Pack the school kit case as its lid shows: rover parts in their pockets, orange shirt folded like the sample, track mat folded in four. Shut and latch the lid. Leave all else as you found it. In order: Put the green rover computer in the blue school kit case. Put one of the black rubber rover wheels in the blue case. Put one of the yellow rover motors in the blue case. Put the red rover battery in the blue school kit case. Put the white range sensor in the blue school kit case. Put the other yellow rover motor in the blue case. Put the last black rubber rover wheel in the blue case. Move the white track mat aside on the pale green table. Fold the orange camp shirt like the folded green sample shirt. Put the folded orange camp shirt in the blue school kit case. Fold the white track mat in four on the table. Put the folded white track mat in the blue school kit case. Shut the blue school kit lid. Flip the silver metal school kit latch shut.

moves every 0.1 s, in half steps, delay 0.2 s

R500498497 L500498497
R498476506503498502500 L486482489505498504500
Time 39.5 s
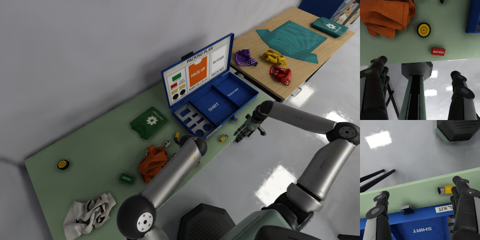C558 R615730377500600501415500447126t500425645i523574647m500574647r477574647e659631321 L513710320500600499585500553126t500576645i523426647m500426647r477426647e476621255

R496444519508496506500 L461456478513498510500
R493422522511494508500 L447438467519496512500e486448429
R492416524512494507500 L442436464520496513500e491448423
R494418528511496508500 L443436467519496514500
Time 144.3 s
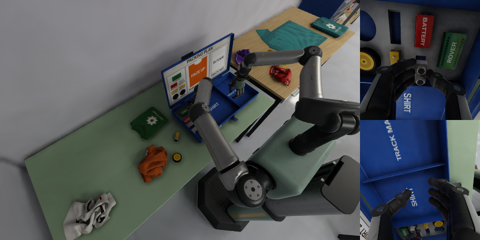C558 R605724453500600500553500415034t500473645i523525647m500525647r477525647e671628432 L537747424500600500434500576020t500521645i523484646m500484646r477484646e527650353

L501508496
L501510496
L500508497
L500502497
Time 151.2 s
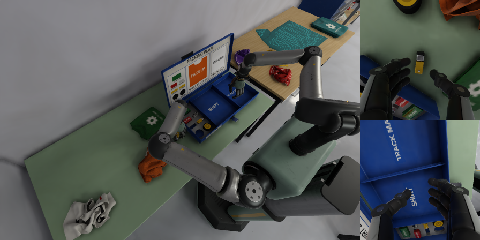C558 R604723452500600500553500415034t500473645i523525647m500525647r477525647e671628432 L503745378500600500402500522039t500529645i523473647m500473647r477473647e487642312

L501510498
L501510498
L500510497
L500510497
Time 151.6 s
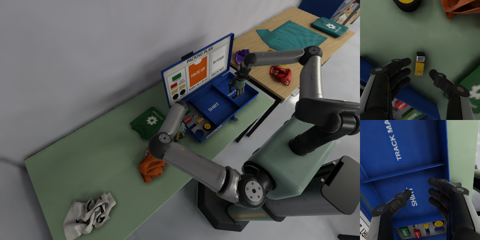C558 R604723452500600500553500415034t500473645i523525647m500525647r477525647e671628432 L503747378500600500402500522037t500528645i523473647m500473647r477473647e487643312

L502510497
L502508497
L501508498
L501510498
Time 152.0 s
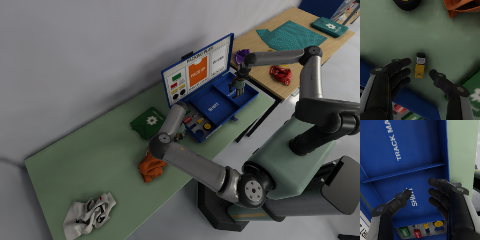C558 R604723452500600500553500415034t500473645i523525647m500525647r477525647e671628432 L503750378500600500402500522037t500528645i523473647m500473647r477473647e487644312

L501510498
L501510498
L500510497
L500510497e504502508
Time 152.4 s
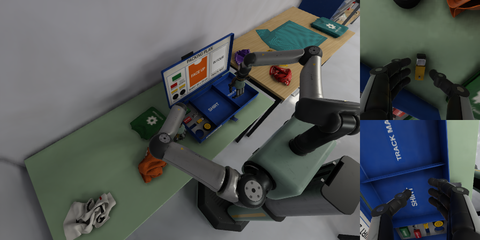C558 R604723452500600500553500415034t500473645i523525647m500525647r477525647e671628432 L503752378500600500402500522037t500528645i523473647m500473647r477473647e487646313

L500510497
L500508497
L501510498
L501510498
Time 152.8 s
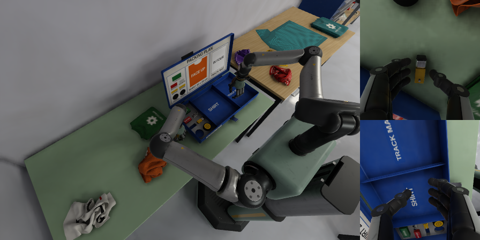C558 R604723452500600500553500415034t500473645i523525647m500525647r477525647e671628432 L503755378500600500402500522037t500528645i523473647m500473647r477473647e488647314

L500508497
hold
hold
hold
